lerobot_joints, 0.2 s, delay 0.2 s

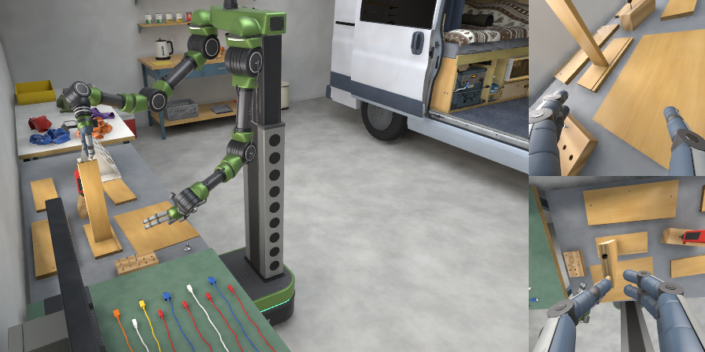R joints -20 53 59 39 -94 118, 695 80 411, 2 3 -100, 1 -100 -3, 16, tips 0 -16 145, 12 17 147, -12 16 146. L joints 25 -1 81 40 -100 -23, 496 228 106, 64 -52 -56, -77 -47 -44, 126, tips 0 75 145, 12 -74 147, -12 -74 147. Torso joints 750. Base. Camera 826 1774 1045, -43 -79 -43, -88 48 -1
{"right_j1.pos": -19.9, "right_j2.pos": 52.9, "right_j3.pos": 59.2, "right_j4.pos": 38.8, "right_j5.pos": -93.8, "right_j6.pos": 118.2, "right_grip.pos": 12, "right_thumb_x.pos": 0.0, "right_thumb_y.pos": -16.1, "right_thumb_z.pos": 144.8, "right_index_x.pos": 11.5, "right_index_y.pos": 17.0, "right_index_z.pos": 147.0, "right_middle_x.pos": -11.5, "right_middle_y.pos": 16.3, "right_middle_z.pos": 146.3, "left_j1.pos": 25.3, "left_j2.pos": -0.7, "left_j3.pos": 81.0, "left_j4.pos": 40.0, "left_j5.pos": -100.3, "left_j6.pos": -22.8, "left_grip.pos": 100, "left_thumb_x.pos": 0.0, "left_thumb_y.pos": 75.4, "left_thumb_z.pos": 145.3, "left_index_x.pos": 11.5, "left_index_y.pos": -74.1, "left_index_z.pos": 146.6, "left_middle_x.pos": -11.5, "left_middle_y.pos": -74.1, "left_middle_z.pos": 146.5, "t1.pos": 750.2, "forward.pos": 0.0, "left.pos": 0.0, "turn_left.pos": 0.0}

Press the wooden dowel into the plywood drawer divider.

{"right_j1.pos": -20.0, "right_j2.pos": 52.5, "right_j3.pos": 56.4, "right_j4.pos": 37.5, "right_j5.pos": -92.4, "right_j6.pos": 116.9, "right_grip.pos": 22, "right_thumb_x.pos": 0.0, "right_thumb_y.pos": -27.7, "right_thumb_z.pos": 149.5, "right_index_x.pos": 11.5, "right_index_y.pos": 17.6, "right_index_z.pos": 147.0, "right_middle_x.pos": -11.5, "right_middle_y.pos": 16.7, "right_middle_z.pos": 146.4, "left_j1.pos": 25.2, "left_j2.pos": -0.4, "left_j3.pos": 80.8, "left_j4.pos": 40.0, "left_j5.pos": -100.4, "left_j6.pos": -22.6, "left_grip.pos": 100, "left_thumb_x.pos": 0.0, "left_thumb_y.pos": 75.3, "left_thumb_z.pos": 145.3, "left_index_x.pos": 11.5, "left_index_y.pos": -73.6, "left_index_z.pos": 146.5, "left_middle_x.pos": -11.5, "left_middle_y.pos": -74.5, "left_middle_z.pos": 146.7, "t1.pos": 748.9, "forward.pos": 0.1, "left.pos": 0.0, "turn_left.pos": 0.0}
